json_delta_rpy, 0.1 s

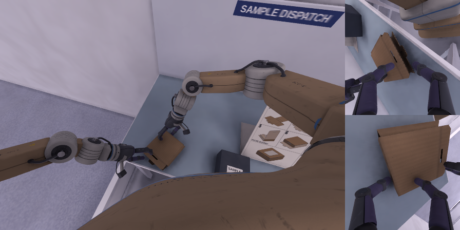R 345 -81 38, -10 36 -93, -26 89 37, 52, tips 0 -34 146, 0 35 146. L 281 37 44, -4 -63 -78, 4 77 -63, 40, tips 0 30 147, 0 -26 146. Base. Head -18 57. Camera 82 -22 643, 51 -17 -84, -31 -95 0

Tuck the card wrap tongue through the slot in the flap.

{"right": {"grip": 0.39}, "left": {"position": {"x": -0.9, "y": 0.3, "z": -0.2}, "grip": 0.29, "thumb": {"thumb_x": 0.0, "thumb_y": -0.9, "thumb_z": -0.5}}}
